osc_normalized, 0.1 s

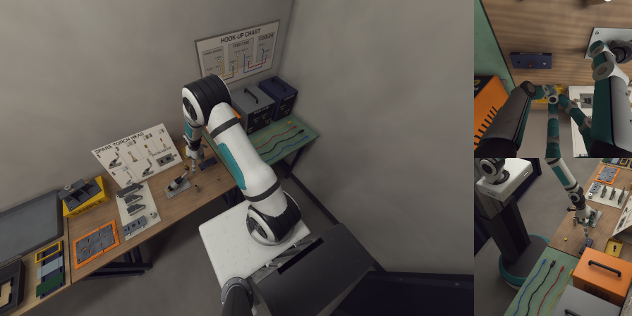R 629 104 174, 27 5 -96, 71 66 24, 13, tips 0 -16 146, 92 -30 144, 9 12 146, -8 11 147, -91 -29 145. Base. Camera 5 153 1006, 49 -27 -83, -48 -88 0

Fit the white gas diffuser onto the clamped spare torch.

[-0.040, 0.098, 0.109, -0.012, 0.071, 0.023, 1.00, 0.000, 0.012, -0.006, 0.000, 0.000, 0.000, 0.000, -0.006, -0.006, 0.004, -0.009, -0.007, 0.000, 0.000, 0.000, 0.000, 0.000, 0.000]
